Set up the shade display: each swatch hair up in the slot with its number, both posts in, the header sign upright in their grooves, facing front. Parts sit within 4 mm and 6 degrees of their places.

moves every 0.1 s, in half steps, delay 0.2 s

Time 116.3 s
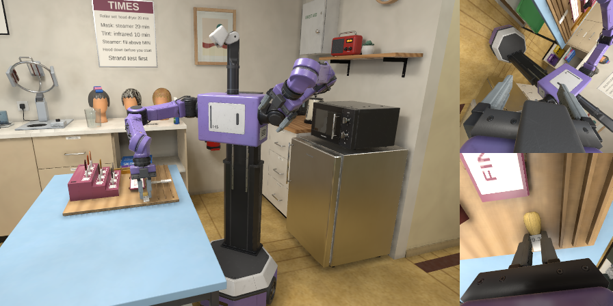C516 R414624521507598484593499536021e385555609 L534541507464572559443432547094e589507550

R481440542516482530500
R471440562523470546500
R460444577529462557500
R451448586533458563500
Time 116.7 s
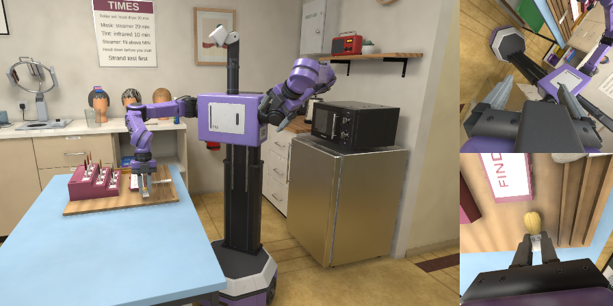C516 R412617526497599489590508543021e384549609 L534541507464572559443432547094e589507550

R444450593535456564500
R439452598537456564500
R431452604539452562500
R422452611541450558500
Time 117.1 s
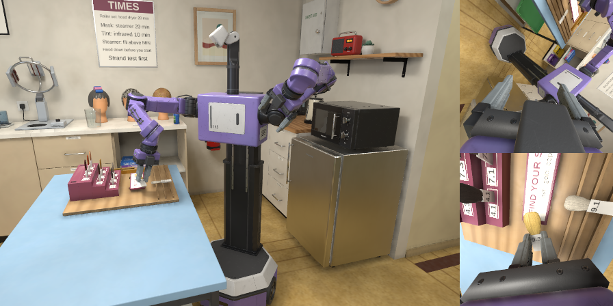C516 R405610539466594500573526564021e385536610 L534542507464572559443432547094e589507550

R410454615540448554500
R398456616540446552500
R388460611540444550500
R381466602536442552500
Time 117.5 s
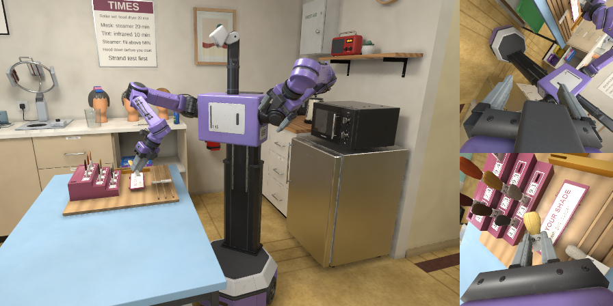C516 R392603555440580504544529585021e384525617 L534542507464572559443432547094e589507550

R381472586532444555500
R383478568529444559500
R389484547525448564500e513458527
R393490532524450568500
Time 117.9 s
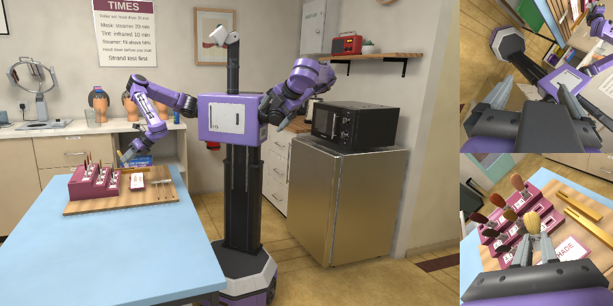C516 R374599568421561495510521597021e382517630 L534541507464572559443432547094e589507550

R401496517520454568500
R412502506518458566500
R429510498514466553500
R449516494510476537500
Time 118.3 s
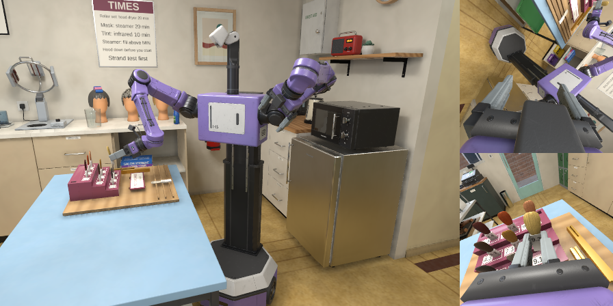C516 R359598572408532480481508598021e385513628 L534541507464572559443432547094e589507550

R469516495506486521500
hold
hold
hold
